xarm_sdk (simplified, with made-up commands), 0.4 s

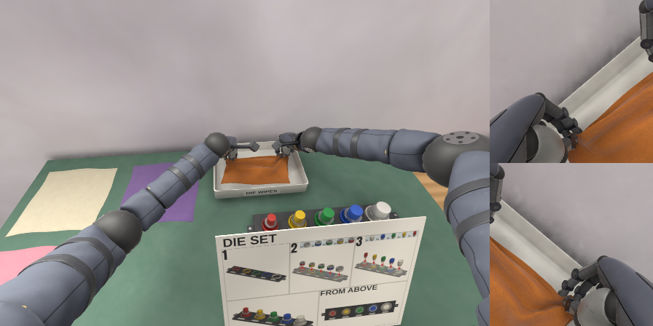R 705 -142 62, 8 8 -99, 97 23 10, 0, tips 17 48 120, 28 55 124, 5 55 124, -12 51 121, -27 53 109. L 689 45 61, 9 -6 -99, -99 5 -9, 0, tips 14 -49 120, 23 -57 126, 5 -59 127, -12 -50 122, -28 -52 109. Base. Head 0 48. Camera 129 0 662, 67 0 -74, 0 -100 0
right.set_servo_cartesian([705.4, -142.5, 62.5, 174.4, -3.2, 103.7])
right.set_gripper_position(0)
right.move_thumb(17.1, 48.2, 120.3)
right.move_index(28.0, 54.6, 124.4)
right.move_middle(4.6, 55.0, 123.8)
right.move_ring(-12.2, 51.3, 121.1)
right.move_little(-27.3, 53.4, 109.4)
left.set_servo_cartesian([688.7, 44.9, 61.3, -174.8, -3.1, -93.1])
left.set_gripper_position(0)
left.move_thumb(13.8, -49.3, 120.3)
left.move_index(23.1, -57.5, 126.2)
left.move_middle(4.8, -59.4, 127.2)
left.move_ring(-12.4, -49.8, 121.6)
left.move_little(-27.8, -51.6, 109.3)
base.move(0.0, 0.0, 0.0)
head.move(0.0, 48.1)

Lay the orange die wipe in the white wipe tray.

right.set_servo_cartesian([727.4, -141.3, 41.7, 173.4, -3.0, 103.8])
right.move_thumb(20.3, 72.9, 105.2)
right.move_index(19.7, 38.1, 116.3)
right.move_middle(4.4, 47.9, 120.2)
right.move_ring(-12.3, 51.2, 121.1)
right.move_little(-27.2, 53.3, 109.4)
left.set_servo_cartesian([709.5, 47.2, 40.2, -173.8, -3.0, -93.2])
left.move_thumb(19.5, -74.7, 104.9)
left.move_index(19.9, -34.2, 115.8)
left.move_middle(4.7, -45.2, 120.2)
left.move_ring(-12.4, -50.5, 121.6)
